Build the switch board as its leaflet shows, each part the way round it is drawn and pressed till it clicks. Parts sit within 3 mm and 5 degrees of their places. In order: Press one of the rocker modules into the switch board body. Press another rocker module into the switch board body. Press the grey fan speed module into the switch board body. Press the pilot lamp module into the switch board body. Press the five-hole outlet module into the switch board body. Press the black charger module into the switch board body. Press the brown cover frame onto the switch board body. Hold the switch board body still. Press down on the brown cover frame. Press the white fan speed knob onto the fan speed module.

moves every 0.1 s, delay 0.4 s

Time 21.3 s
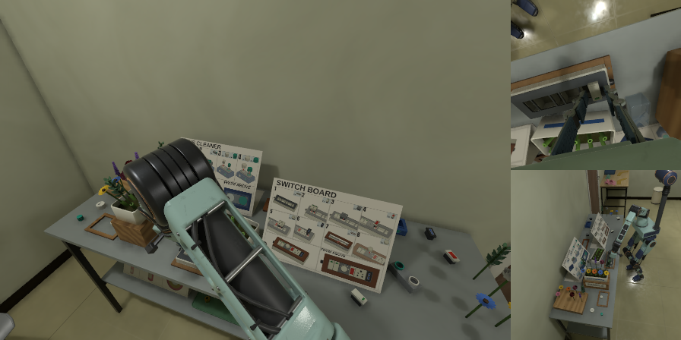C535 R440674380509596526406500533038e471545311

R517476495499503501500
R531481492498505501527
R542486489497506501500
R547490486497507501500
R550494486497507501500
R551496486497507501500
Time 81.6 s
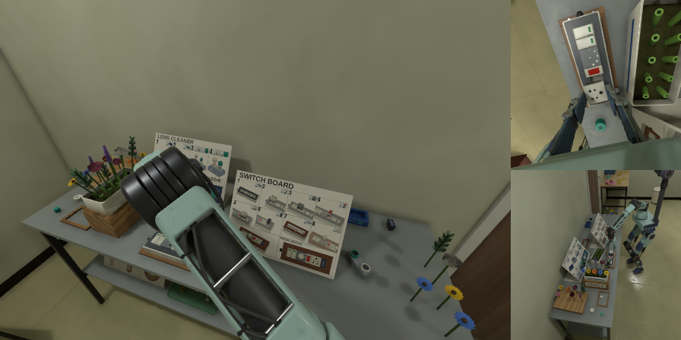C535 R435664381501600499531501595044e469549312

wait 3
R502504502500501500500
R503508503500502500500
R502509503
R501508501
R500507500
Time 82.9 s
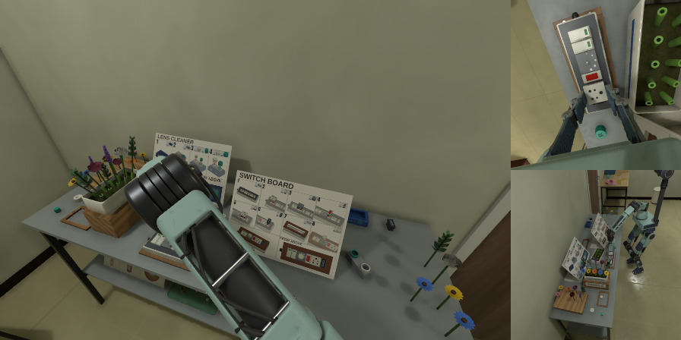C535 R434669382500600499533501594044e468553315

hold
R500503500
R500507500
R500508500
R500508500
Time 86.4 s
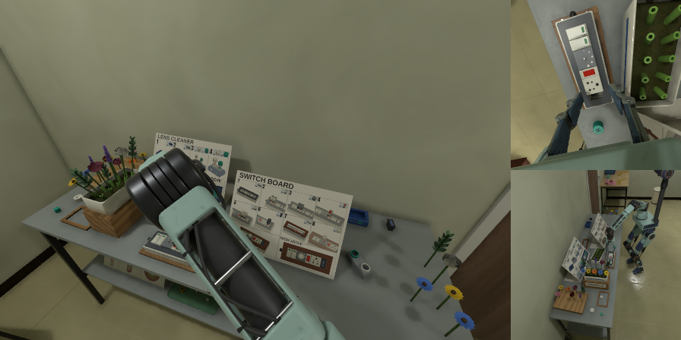C535 R439663383500600500533500594061e469551314

R544469509499484497500
R544469509500484497500
R544471509500484497500
R545471509500484496500
R545473509500484496500
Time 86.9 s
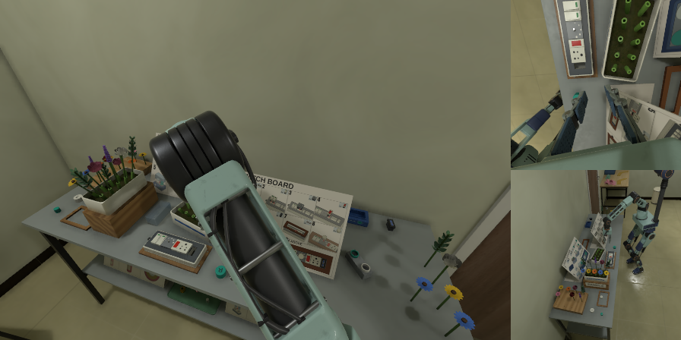C535 R460644387503600500511500599042e481536312

R546473510501484497500
R547475510501484497500
R548476510501484497500
R547478510501484497500
R548480511501484497500
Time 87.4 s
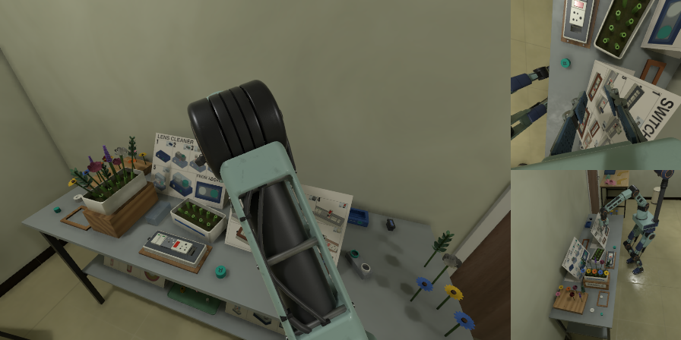C535 R485629392508600502480500598042e494527311

R549482511501485497500
R552483511501484497500
R552485510502484497500
R552488510502484497500
R551491509502484497500
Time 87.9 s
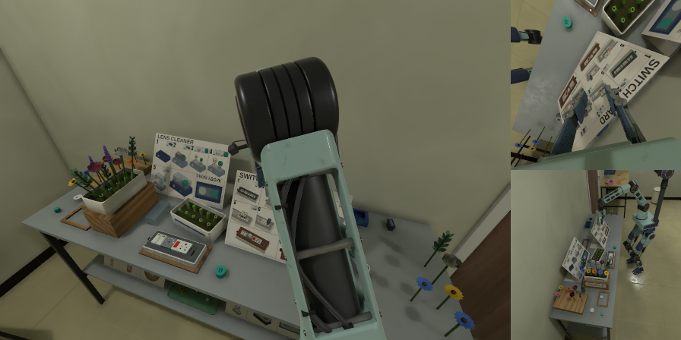C535 R511616398511599507451500587042e506520309

R552493510502484497500
R552497510502484498500
R552500509503484498500
R553503509503484498500
R552505508503484498500
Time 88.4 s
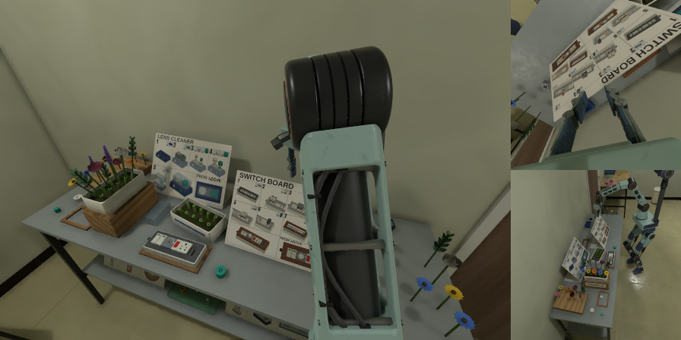C535 R537610402513598513429500570042e518518309

R552510509503484498500
R551513508503485499500
R551516507502485499500
R550518506502486499500
R549521505502492499500
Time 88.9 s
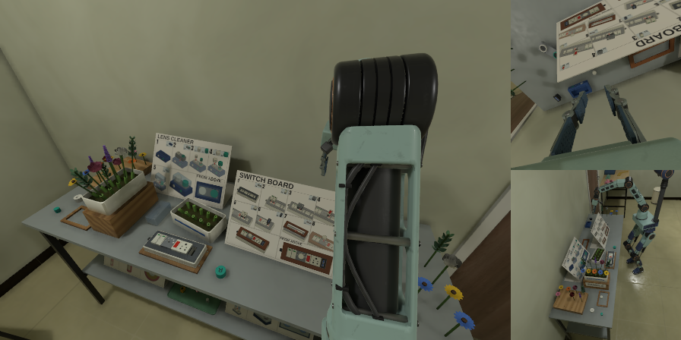C535 R568611407510597521410500543042e531519312

R547524505
R545527505
R545529504
R544530503
R543533502
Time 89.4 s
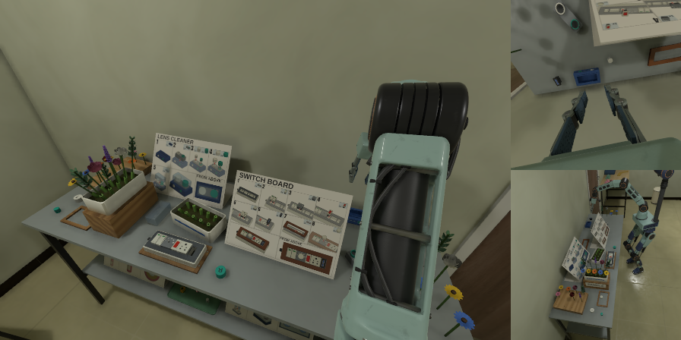C535 R596621411506596526402500522042e548527319

R540535503
R539536502
R538538501
R537539501
R533538501
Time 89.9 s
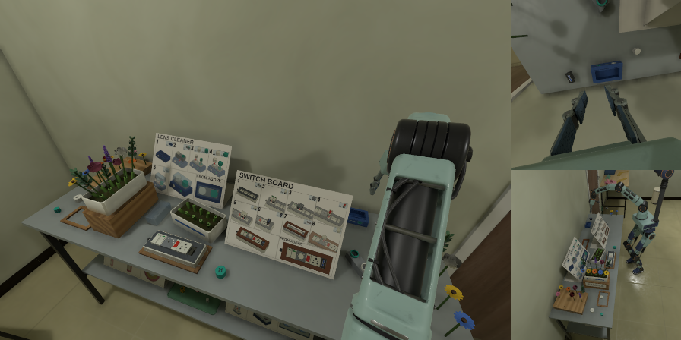C535 R620638412505597525402500522042e564542326

R528536501
R519529501
R511520501
R505509500
hold
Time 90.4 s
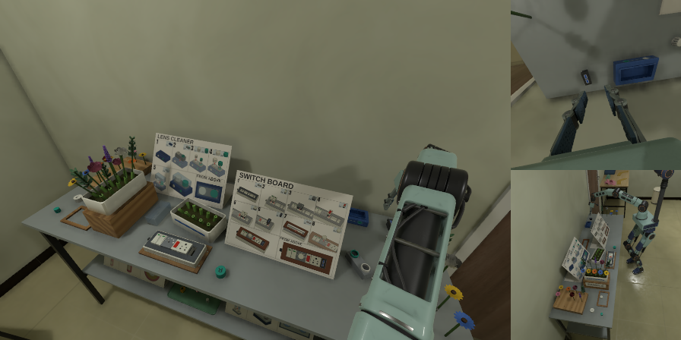C535 R639659413505597525402499522042e579565330

hold
hold
hold
hold
hold
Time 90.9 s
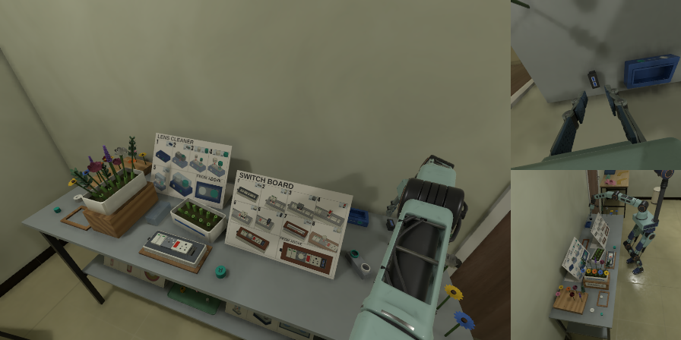C535 R644666413506596526403500522042e583575331

R500509500500499500500
R500517500501498500500
R500521500
R500519501
R500518501
R500515500
R500509500
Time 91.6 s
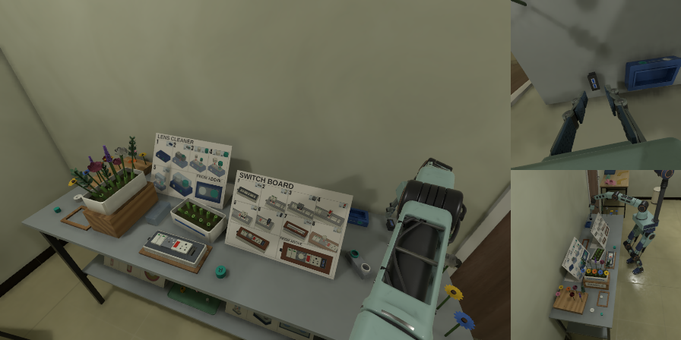C535 R643670413505596527402500521042e584577331

R500503500500500499500
hold
hold
hold
R500500500500500500460
